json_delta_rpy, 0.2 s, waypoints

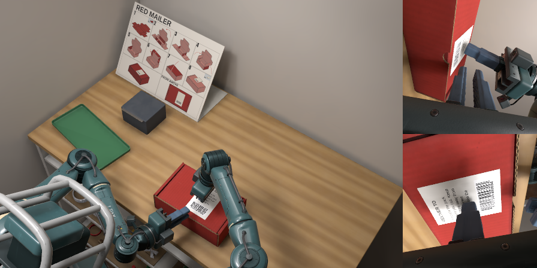R 530 -26 874, -2 17 -99, -100 -8 1, 0. L 443 -25 892, 97 -18 -19, 20 1 98, 12. Base. Camera -123 -514 2141, 51 39 -76, 62 -78 1

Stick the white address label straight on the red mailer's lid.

{"right": {"position": {"x": -27.8, "y": -2.5, "z": -1.6}, "rotation": {"roll": 0.0, "pitch": -0.1, "yaw": -0.1}}, "left": {"position": {"x": -0.3, "y": -0.1, "z": 0.6}, "rotation": {"roll": 0.0, "pitch": 0.0, "yaw": -0.2}}, "base": {"forward": -0.1, "left": -0.1, "turn_left": 0.0}}
